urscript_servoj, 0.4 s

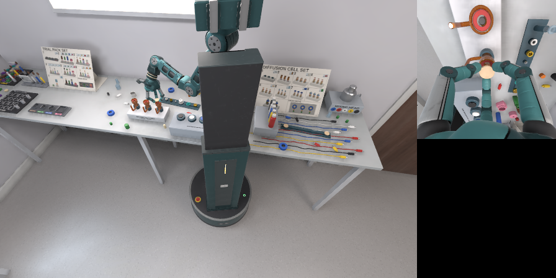R joints -51 24 88 39 -99 114, 304 386 146, 0 0 -100, 61 -79 0, 25, tips 0 -20 152, 18 10 152, -19 11 152. Torso joints 835. Base. Camera -715 103 986, 62 -2 -79, -8 -100 -3
servoj([-0.8903, 0.4155, 1.5406, 0.6835, -1.7261, 1.9919])
rq_move(211)
set_thumb([0.000, -0.020, 0.152])
set_index([0.018, 0.010, 0.152])
set_middle([-0.019, 0.011, 0.152])
set_torso([0.835])
set_base([0.000, 0.000, 0.0000])

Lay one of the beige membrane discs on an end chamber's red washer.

servoj([-0.8905, 0.4045, 1.5057, 0.6794, -1.6879, 1.9617])
rq_move(237)
set_thumb([0.000, -0.015, 0.150])
set_index([0.012, 0.007, 0.150])
set_middle([-0.013, 0.007, 0.149])
set_base([0.000, 0.000, 0.0003])
